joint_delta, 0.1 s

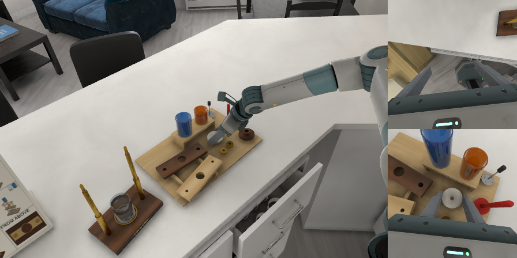R joints 86 77 -109 102 -115 39 34, 628 -539 27, 53 3 -85, 6 -100 0, 58. L joints 109 46 -96 103 105 -94 57, 590 258 276, 0 0 -100, 0 -100 0, 128. Torso joints 800. Base. Camera 230 130 829, 43 -58 -70, -84 -54 -7

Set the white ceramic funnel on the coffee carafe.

R508504505510503513500497 B500500500
